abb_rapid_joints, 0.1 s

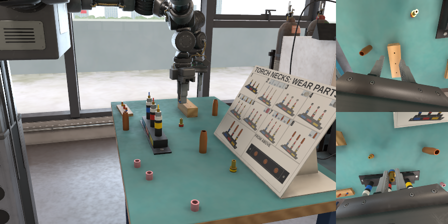R joints 97 0 -118 85 -63 9 -12, 523 -32 144, 1 0 -100, 13 -99 0, 18. L joints 93 10 -120 60 -64 17 34, 640 179 132, 1 0 -100, -94 33 -1, 42. Torso joints 833. Base. Camera 240 -972 414, 23 92 -31, 97 -24 1
T_ROB_R: MoveAbsJ [96.8,0.1,-117.7,85.4,-63.0,8.6,-11.9], vmax, fine, tool0;
T_ROB_R: g_MoveTo 18.3;
T_ROB_L: MoveAbsJ [92.8,10.0,-120.4,60.0,-64.5,16.7,33.7], vmax, fine, tool0;
T_ROB_L: g_MoveTo 41.6;
Set_torso [832.6];
Set_base [0.0,0.0,0.0];

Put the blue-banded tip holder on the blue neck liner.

T_ROB_R: MoveAbsJ [100.4,-4.2,-115.9,90.2,-63.6,10.1,-11.8], vmax, fine, tool0;
T_ROB_R: g_MoveTo 12.8;
T_ROB_L: MoveAbsJ [92.8,10.1,-120.3,60.2,-64.4,16.6,33.8], vmax, fine, tool0;
